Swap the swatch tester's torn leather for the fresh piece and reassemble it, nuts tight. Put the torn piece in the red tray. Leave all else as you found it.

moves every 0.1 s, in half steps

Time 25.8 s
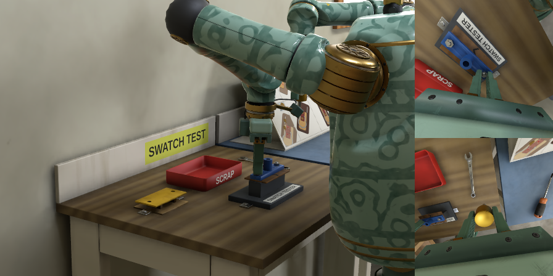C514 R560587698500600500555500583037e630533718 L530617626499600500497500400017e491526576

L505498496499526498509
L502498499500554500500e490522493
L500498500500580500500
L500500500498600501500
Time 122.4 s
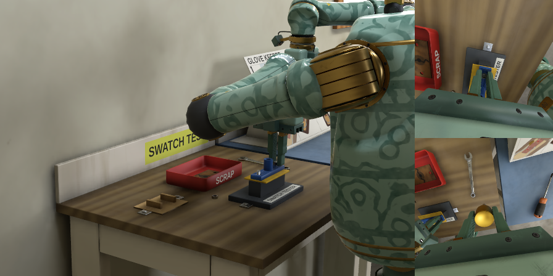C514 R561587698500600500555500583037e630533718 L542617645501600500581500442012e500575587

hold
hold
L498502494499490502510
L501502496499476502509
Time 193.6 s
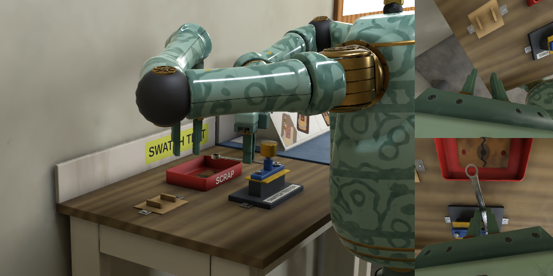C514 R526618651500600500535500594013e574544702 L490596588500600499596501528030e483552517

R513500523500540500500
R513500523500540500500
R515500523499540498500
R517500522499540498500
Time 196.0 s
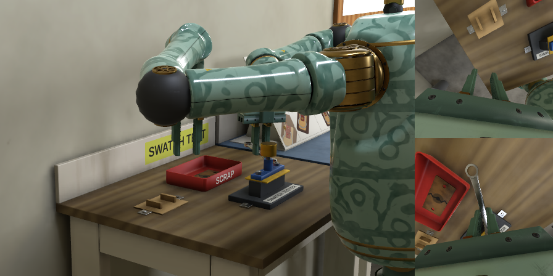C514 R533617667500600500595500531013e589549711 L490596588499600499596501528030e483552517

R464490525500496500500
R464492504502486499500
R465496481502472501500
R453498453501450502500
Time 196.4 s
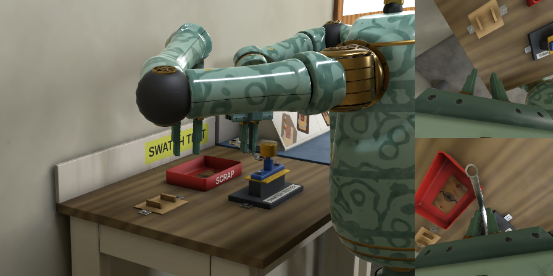C514 R525616666500600500590500544013e584547709 L490596588499600499596501528030e483552517

R440498432500430500500
R436498417500420500500
R442498411501418502500
R457500402499420502500
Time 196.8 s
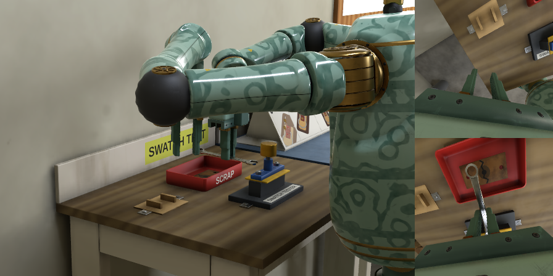C514 R512616649501600500551499586013e568545696 L490596588500600499596501528030e483552517

R470502396499424502500e442502431
R478502396501428502500e448504430
R485502406500436500500
R497502432500454500500
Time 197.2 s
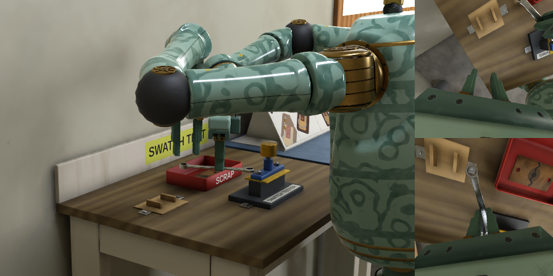C514 R507617628501600500503500600013e557545681 L490596588500600499596501528030e483552517

R509504460498474501500
R510502485
R505500494500498500500
hold
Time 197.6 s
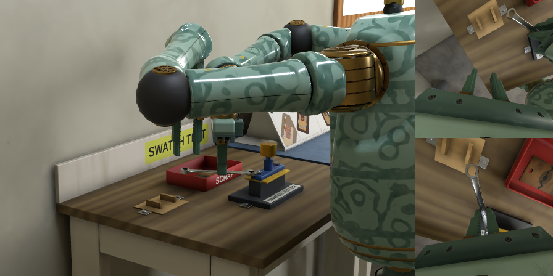C514 R509617625500600500496500600013e555545678 L490596588500600499596501528030e483552517

hold
R502498501500502500500
R503498503500504500500
R507498504
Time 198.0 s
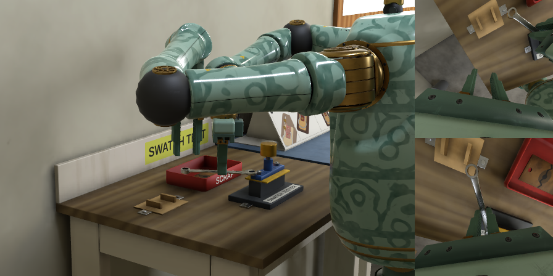C514 R509617625500600500498500600013e555545678 L490596588500600499596501528030e483552517

R511500503
R514500504
R518502505
R516500504
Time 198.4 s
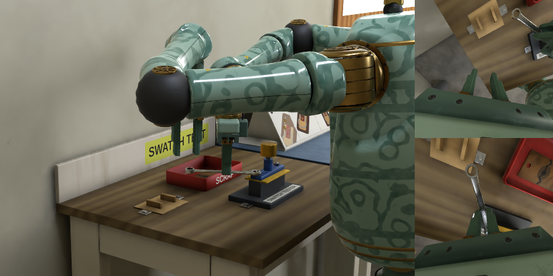C514 R512618626500600500498500600013e556545680 L490596588500600499596501528030e483552517

R511500503
R506500500
hold
hold
R501500504500508500500
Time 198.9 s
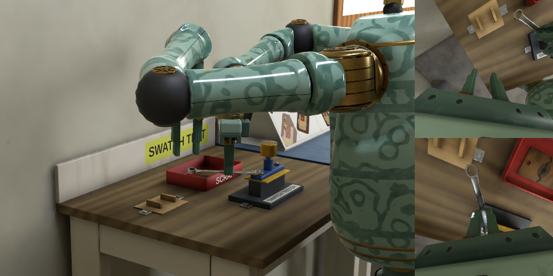C514 R513618627500600500498500600013e557545681 L490596588500600499596501528030e483552517

R501498510500516500500
R503498516500528500500
R504498520500534500500
R504498522500538500500
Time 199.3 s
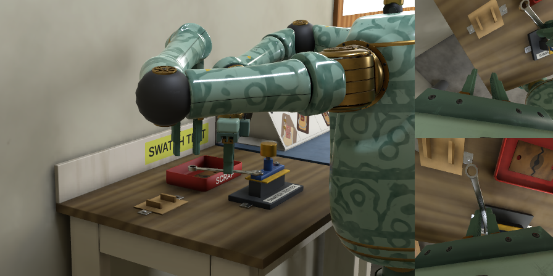C514 R513618630500600500515500599013e558546684 L490596588500600499596501528030e483552517

R506498521500538500500
R507498523500538500500
R509498522502538499500
R511498522502540499500
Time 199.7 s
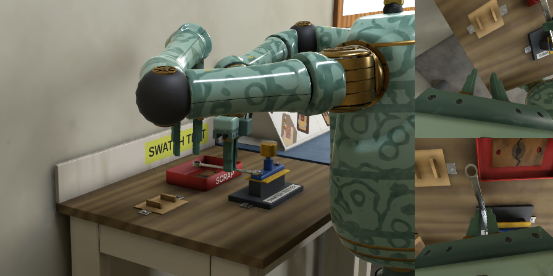C514 R514618634500600500541500591013e561547687 L490596588500600499596501528030e483552517

R513498521499540498500
R514498521499540498500e516512520
R514498521499540498500
R516498520501540498500
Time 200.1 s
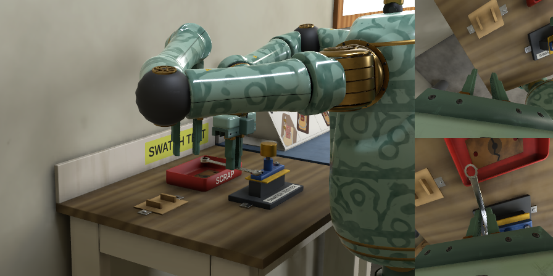C514 R516618638500600499564501577013e564549691 L490596588500600499596501529030e483552517

R518498520502540499500
R520498517502542499500
R522498517499542498500
R522498517499542498500
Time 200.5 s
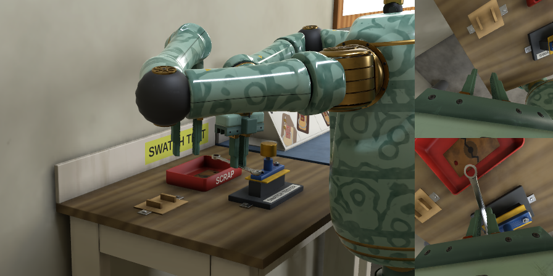C514 R519618641499600500582501557013e567550695 L490596588500600499596501528030e483552517

R523498516499542498500
R525498514501542498500
R524498512501540498500
R522498510501536498500
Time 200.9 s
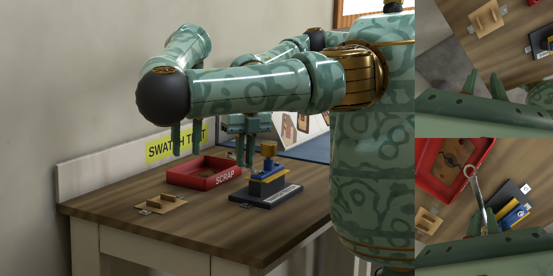C514 R523618643499600500594501534013e570551698 L490596588500600499596501528030e483552517

R519498507501528498500
R514498504499518498500
R509498504
hold
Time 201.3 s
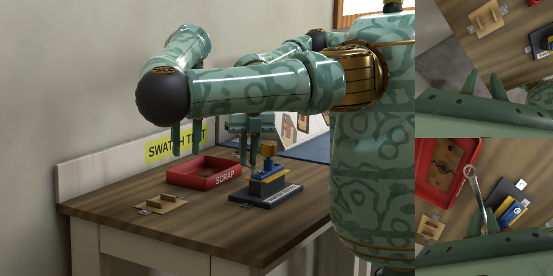C514 R525618644499600500597501524013e571552699 L490596588500600499596501528030e483552517

hold
R502498501501498498500
R496498501501490498500
R493498504501490498500
R489496512
